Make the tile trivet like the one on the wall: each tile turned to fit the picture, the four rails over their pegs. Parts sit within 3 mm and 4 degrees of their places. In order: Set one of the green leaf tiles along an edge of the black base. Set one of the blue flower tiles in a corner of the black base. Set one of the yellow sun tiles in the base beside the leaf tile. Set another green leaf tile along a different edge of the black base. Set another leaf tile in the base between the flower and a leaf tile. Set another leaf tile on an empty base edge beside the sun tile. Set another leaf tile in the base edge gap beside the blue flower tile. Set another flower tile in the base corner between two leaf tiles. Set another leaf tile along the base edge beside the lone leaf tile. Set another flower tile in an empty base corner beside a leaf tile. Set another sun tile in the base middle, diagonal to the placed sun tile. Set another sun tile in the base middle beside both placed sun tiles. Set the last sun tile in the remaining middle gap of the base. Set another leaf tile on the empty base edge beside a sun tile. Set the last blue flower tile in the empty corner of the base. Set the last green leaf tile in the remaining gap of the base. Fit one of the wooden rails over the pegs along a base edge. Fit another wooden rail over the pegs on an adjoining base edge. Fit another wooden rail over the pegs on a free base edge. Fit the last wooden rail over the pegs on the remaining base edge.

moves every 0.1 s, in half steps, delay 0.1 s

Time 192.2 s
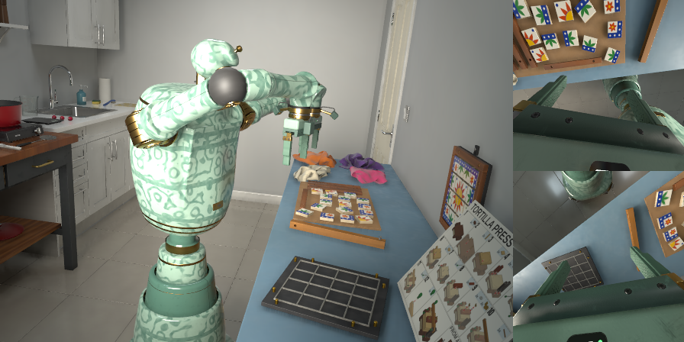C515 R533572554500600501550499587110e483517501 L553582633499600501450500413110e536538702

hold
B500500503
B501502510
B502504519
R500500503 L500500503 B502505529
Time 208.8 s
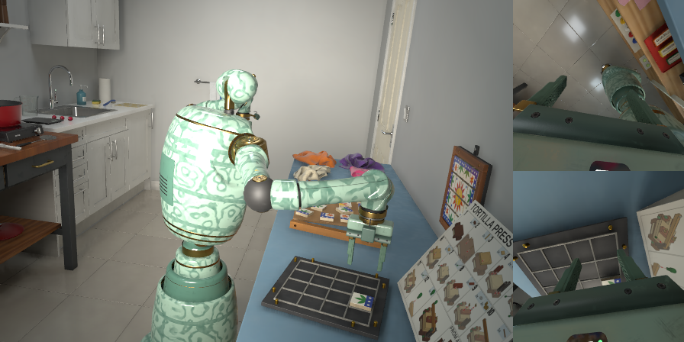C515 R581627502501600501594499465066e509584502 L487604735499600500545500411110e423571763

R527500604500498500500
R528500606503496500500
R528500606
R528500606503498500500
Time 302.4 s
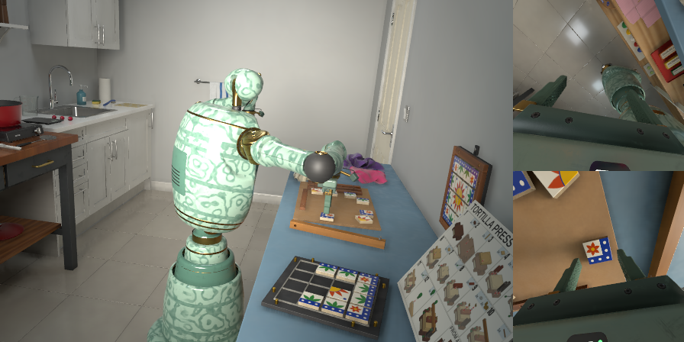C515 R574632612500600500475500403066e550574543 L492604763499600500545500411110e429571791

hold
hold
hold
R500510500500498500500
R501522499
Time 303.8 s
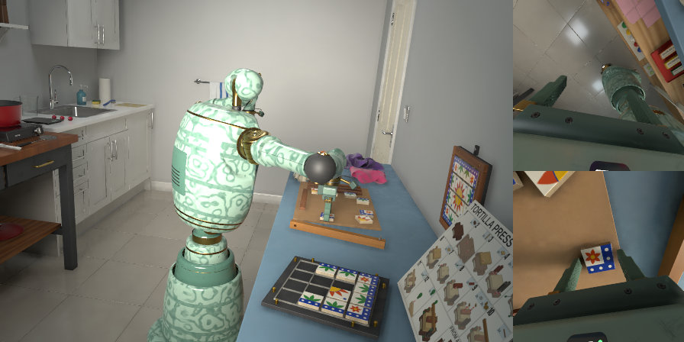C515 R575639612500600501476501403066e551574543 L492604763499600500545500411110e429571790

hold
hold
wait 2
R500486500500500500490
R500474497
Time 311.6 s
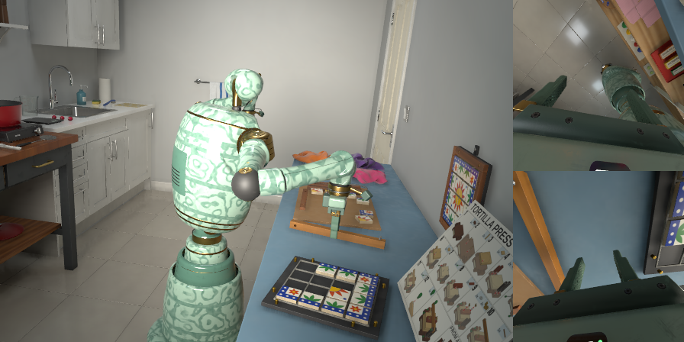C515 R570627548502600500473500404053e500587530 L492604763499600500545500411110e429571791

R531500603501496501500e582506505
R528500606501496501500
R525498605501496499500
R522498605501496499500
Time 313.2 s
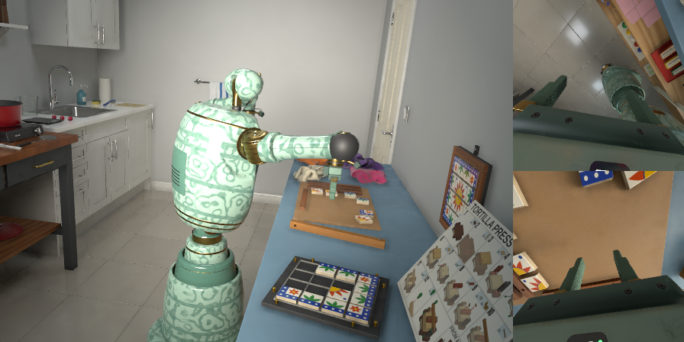C515 R582627645500600500485500401053e576561576 L492604763499600500545500411110e429571790

R494500610501496499500
R491504610503496500500e527492610
R487508606503496500500e518498604
R487510597503496500500
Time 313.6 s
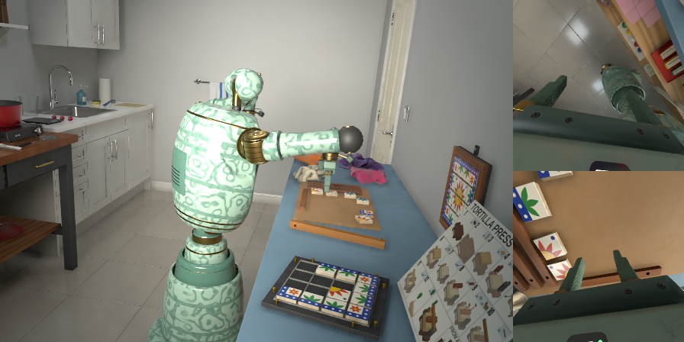C515 R580627665500600500487500401053e581560593 L492604763499600500545500411110e429571791

R488512586503496500500
R490512568503496500500
R491512552500496500500
R493508534
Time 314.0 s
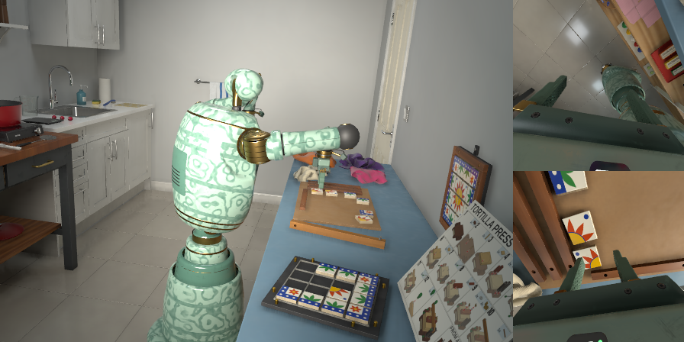C515 R577630684500600500490500400053e583561612 L492604763499600500545500411110e429571791

R495506521
hold
hold
R500498500
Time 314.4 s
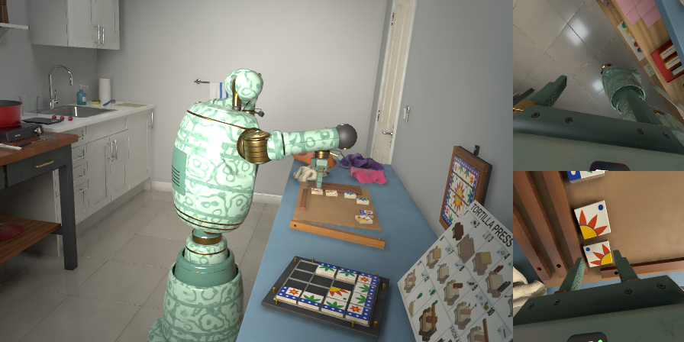C515 R576631689500600500491500400053e582562618 L492604763499600500545500411110e429571791

hold
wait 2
R500500500501498499463
hold
R499500499500500500500
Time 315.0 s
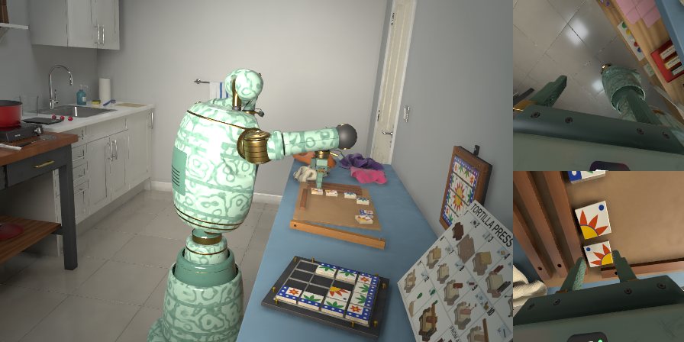C515 R576631689500600501492501400035e582562617 L492604763499600500545500411110e429571791

hold
R497504500
R494512500
R493518498
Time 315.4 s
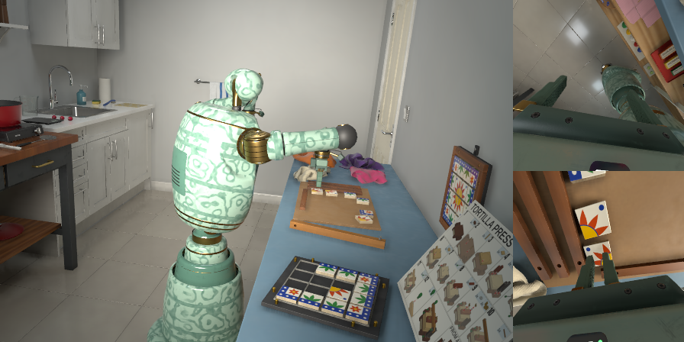C515 R576632689500600501492501400016e582563617 L492604763499600500545500411110e429571791

R496518498
R499516499
R499512499
R499506499
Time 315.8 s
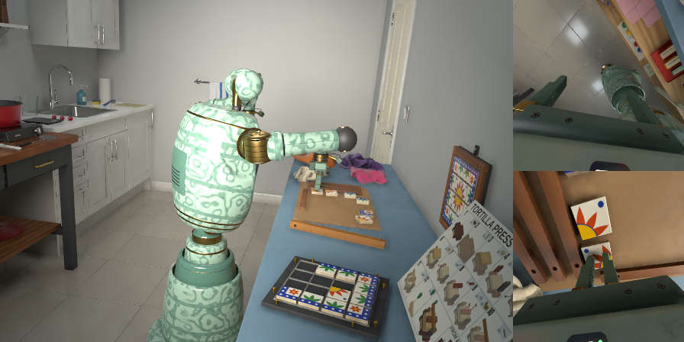C515 R575636689500600500492500400016e583565618 L492604763499600500545500411110e429571790

R499502496
R499500490
R499502484
R499500484
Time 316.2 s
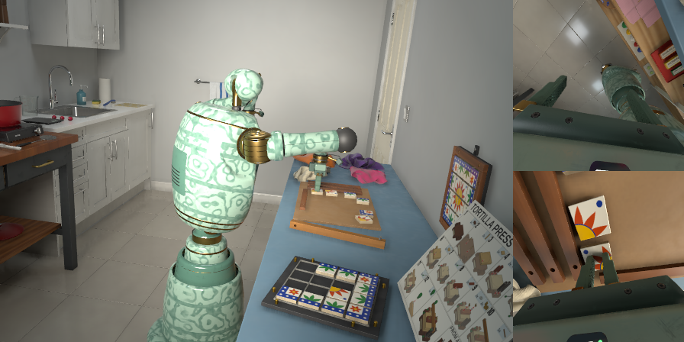C515 R575637688500600500492500400016e583565617 L492604763499600500545500411110e429571791

R498500489
R499498493
R500494497
R500486500500500500540
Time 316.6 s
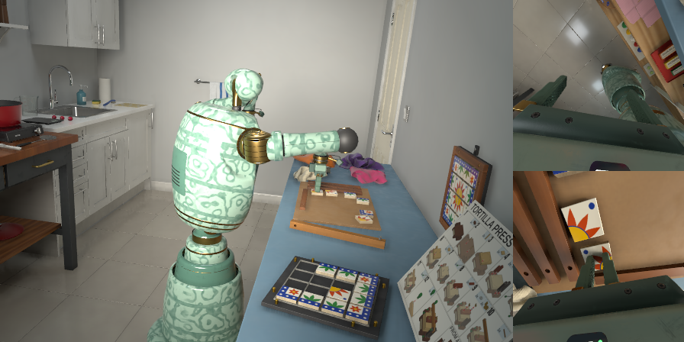C515 R575637686500600500492501400016e583565615 L492604763499600500545500411110e429571791

R500476503500500500540
R500474503500500500540
R499478501500500500514
R500486500
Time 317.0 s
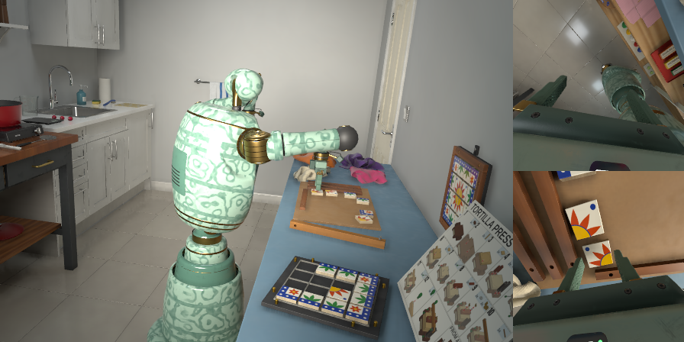C515 R575632686500600500492500400056e583563615 L492604763499600500545500411110e429571790

hold
hold
hold
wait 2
R497512500
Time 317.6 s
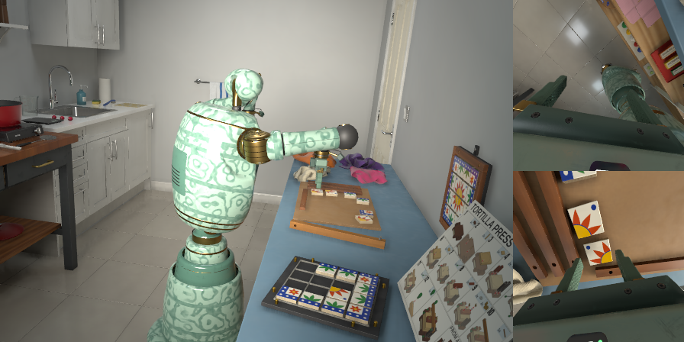C515 R575631686500600500492500400060e583562614 L492604763499600500545500411110e429571791

R497526500
R499530499
R500526500500500500500
R500518500
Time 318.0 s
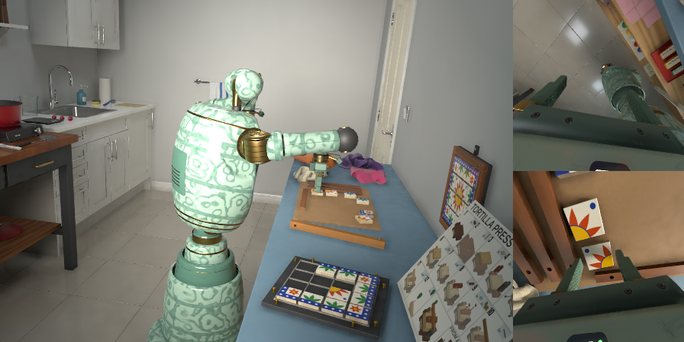C515 R575637686500600500492500400060e583566615 L492604763499600500545500411110e429571791

R499510499
hold
hold
R500500500500500500482
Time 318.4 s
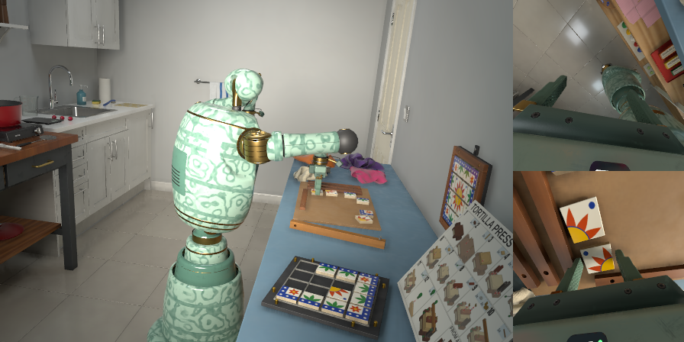C515 R575638686500600500492500400060e583566615 L492604763499600500545500411110e429571790

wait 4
R500500500500500500490
hold
hold
R499488499
R499474499
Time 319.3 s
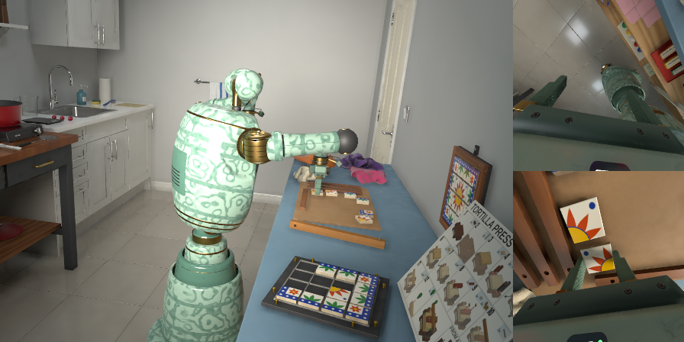C515 R575638686500600500492500400049e583566615 L492604763499600500545500411110e429571791

R502464487500496500500
R505464473500492500500
R510468452500488500500
R513474432500484500500
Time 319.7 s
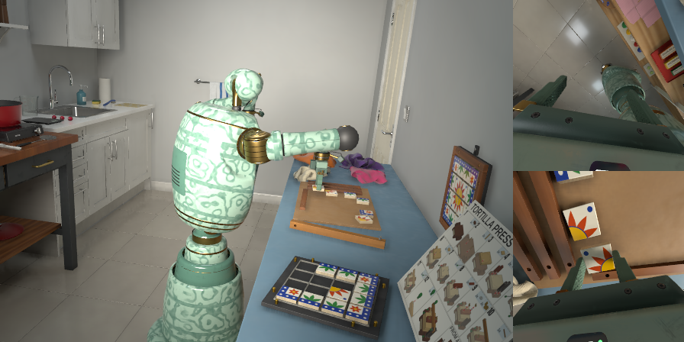C515 R576632683500600500495500400049e583562612 L492604763499600500545500411110e429571791

R514478413499482501500
R514484401499482501500
R513492397500482500500
R513496397499484499500
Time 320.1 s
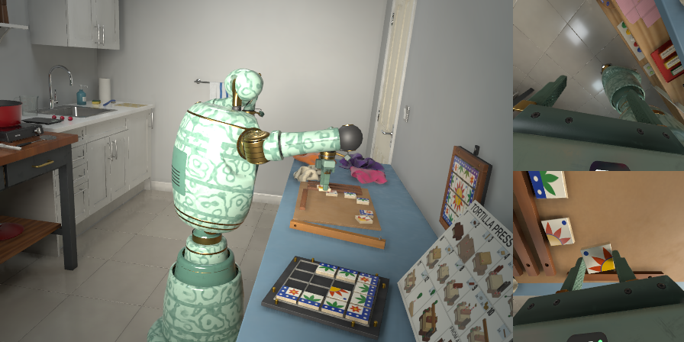C515 R580627663500600501510501400049e580560587 L492604763499600500545500411110e429571790

R510498397497484500500e465498404
R509500396497482500500e458502403
R507500394499482499500e449514402
R505500394499482501500e439520406
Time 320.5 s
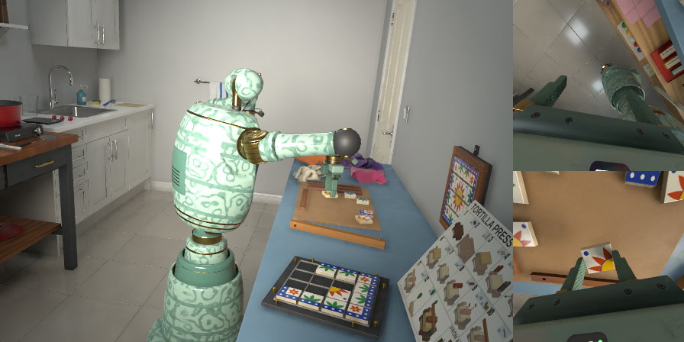C515 R582627640500600501523501403049e570561565 L492604763499600500545500411110e429571790

R504500397499482501500
R502500397499482499500
R500500395499482499500
R497498395497484500500
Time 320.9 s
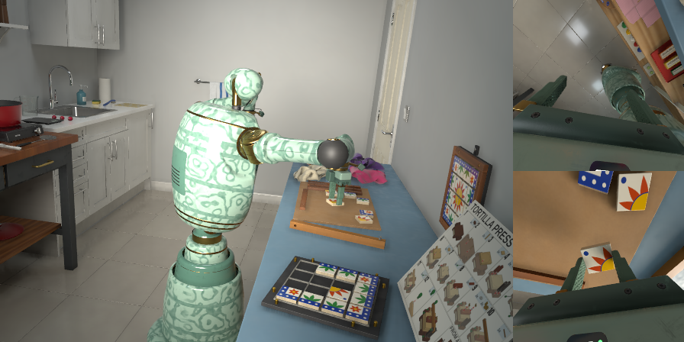C515 R583627620500600501534501406049e559566550 L492604763499600500545500411110e429570790

R495500395497484500500
R493500397497482500500e415570454
R490500394497482500500
R489500395497484500500
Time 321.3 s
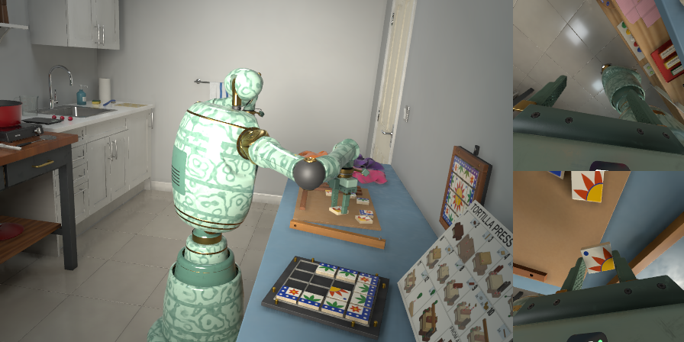C515 R582627594501600501548501412049e535584535 L492604763499600500545500411110e429571790

R486500392497484500500
R485498393497482500500
R483498395497482500500e428510488
R480500395497484500500
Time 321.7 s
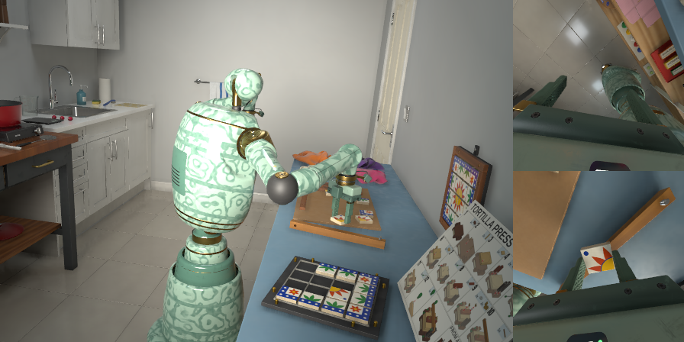C515 R579627574501600502558501418049e521588532 L492604763499600500545500411110e429571790

R478500395497484500500
R475498395497482500500
R472498394497482500500
R472498397497482500500
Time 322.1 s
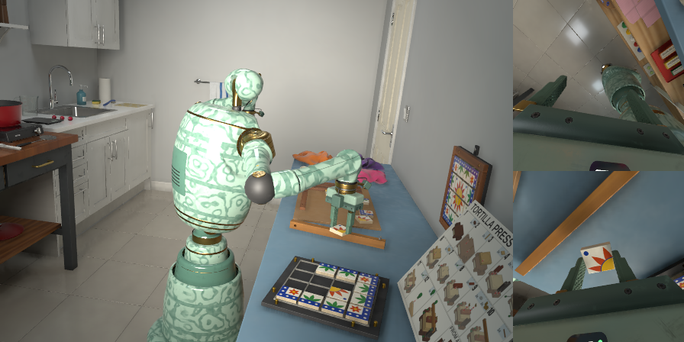C515 R574627549502600501569500428049e502587530 L492604763499600500545500411110e429571791

R470498399499482501500
R468498399499482501500
R465498399497484500500e465484503
R463500400497484500500e473488503
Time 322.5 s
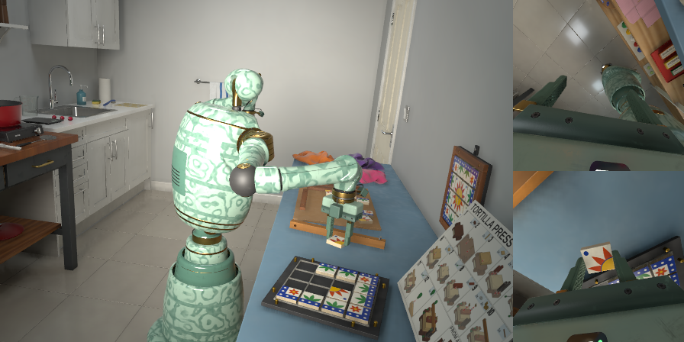C515 R568627530501600501578500437049e495583530 L492604763499600500545500411110e429571791

R462504401497482500500e480486502
R460508403499482501500e483486502
R462512413499482501500e490490501
R467514427499482499500
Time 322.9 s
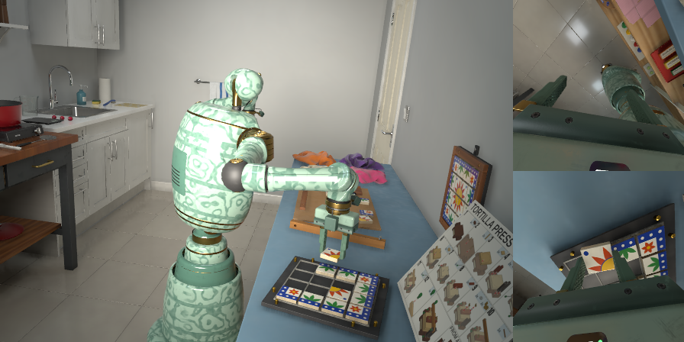C515 R560628508501600501585499448049e490580531 L492604763499600500545500411110e429571790

R473514440499484499500
R479512454499484501500
R484510468499488501500
R491506481500494500500
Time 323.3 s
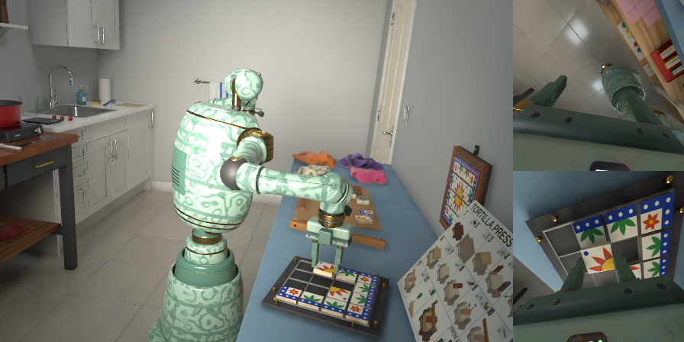C515 R554631495502600501591499459049e490579531 L492604763499600500545500411110e429571790

R495502491500498500500
hold
hold
hold
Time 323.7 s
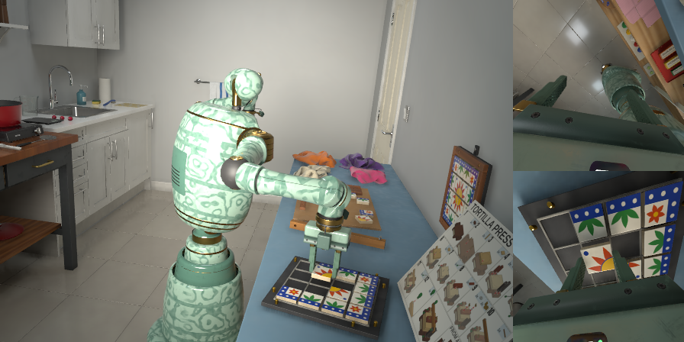C515 R552632492501600501592499462049e490579531 L492604763499600500545500411110e429571790

hold
R501506501
R501514501500498500500
R500518503
R499516501
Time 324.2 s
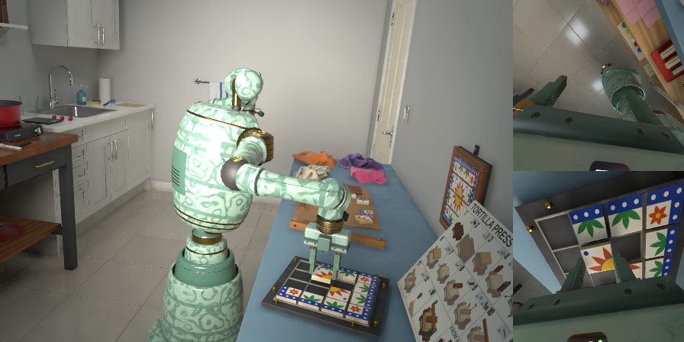C515 R553635493501600501593499463049e490580531 L492604763499600500545500411110e429571790

R499510501
R500508500
hold
hold
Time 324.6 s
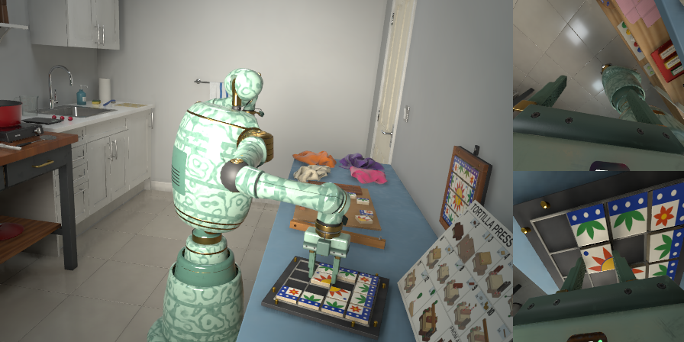C515 R553637493501600501593499463049e490581531 L492604763499600500545500411110e429570790

hold
R500500500499500501510
R500500500500500500507e499504501
R500498500500500500500e499506501
R499498499
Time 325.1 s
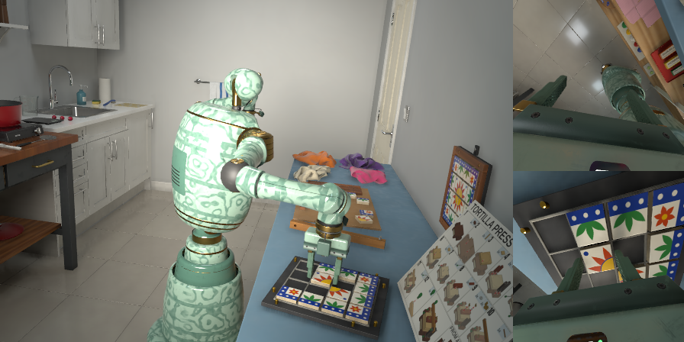C515 R553637493501600500593499463056e490581531 L492604763499600500545500411110e429571790

hold
hold
hold
R499488501
R500474503500500500510
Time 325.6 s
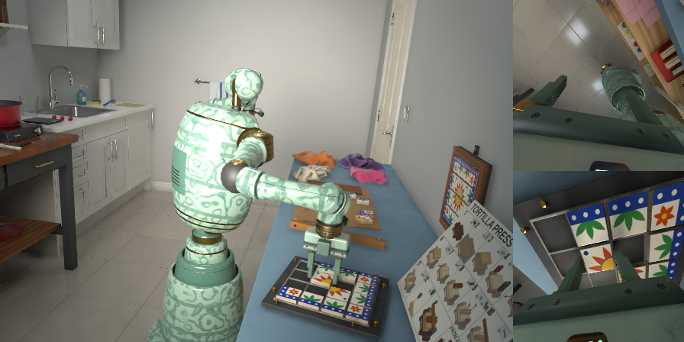C515 R553637493501600500593499463056e490581531 L492604763499600500545500411110e429571790

R504470513
R511470526500498500500
R517474547500496500500
R522480567500496500500e491504503
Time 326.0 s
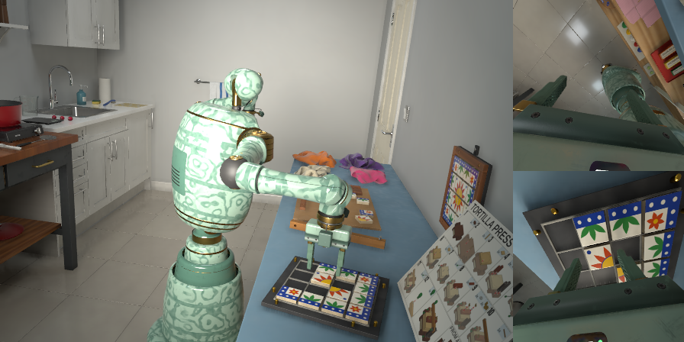C515 R554631496501600500593499463066e489578531 L492604763499600500545500411110e429571790

R529484586500496500500
R534490600500494500500
R535494604
R532498604503496500500e519516496
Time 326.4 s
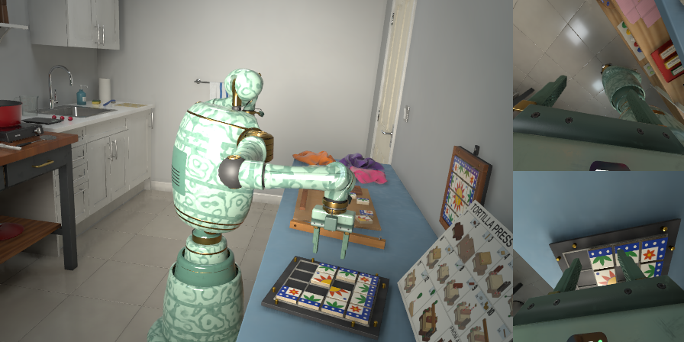C515 R560627514501600499594499467066e489578531 L492604763499600500545500411110e429571791

R532500607503494500500e528520495
R532500604501494499500e537514495
R531500606501496499500e545512496
R531500608503496500500e557512496
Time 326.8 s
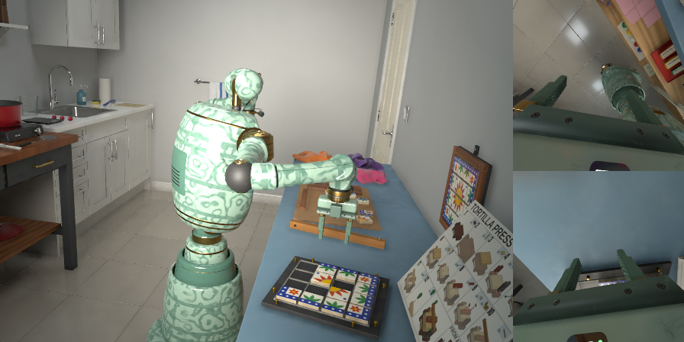C515 R567627540501600499596499471066e497582530 L492604763499600500545500411110e429571790

R529500607503494500500e560510496
R528500606e572508501
R527500607500496500500e579504502
R525498608501494499500e583498507
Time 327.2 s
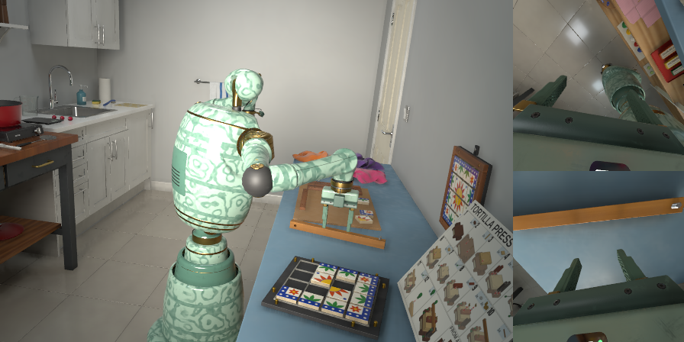C515 R574627563501600500596499474066e512583530 L492604763499600500545500411110e429571791

R525498608503494500500e592492513
R525500611503494500500e598486523
R525500608e600478530
R522500608503496500500
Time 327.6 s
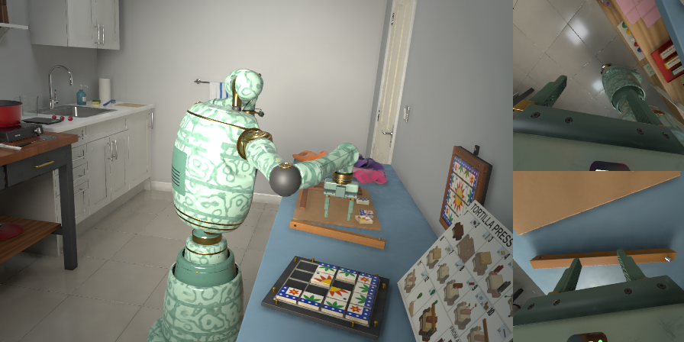C515 R579627587500600500598500478066e533580534 L492604763499600500545500410110e429571791

R519498608501494501500
R519498611500494500500
R519500611501496499500e597462568
R519500608503496500500
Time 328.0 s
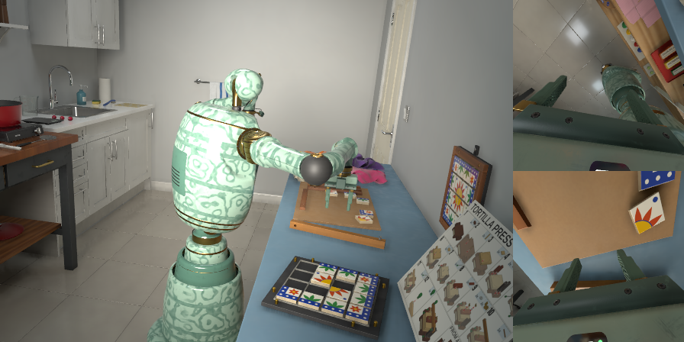C515 R582627608500600499598500481066e550574543 L492604763499600500545500411110e429571791

R519498608503494500500
R518500609501494499500
R517500611501496499500
R514500611503496500500
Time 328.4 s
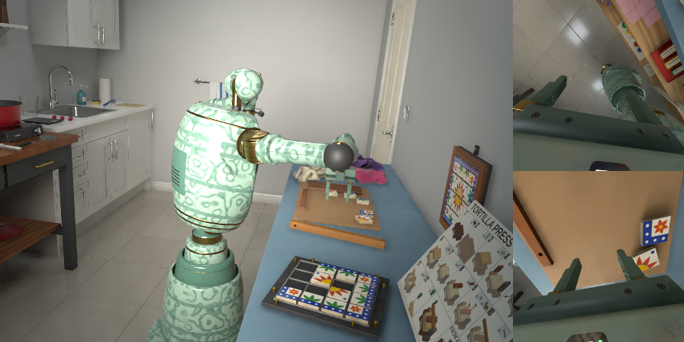C515 R586627632500600499599500485066e569568562 L492604763499600500545500411110e429571790

R512500612503494500500
R514500611501494499500
R514502611501496499500e532492607
R510506609501496499500
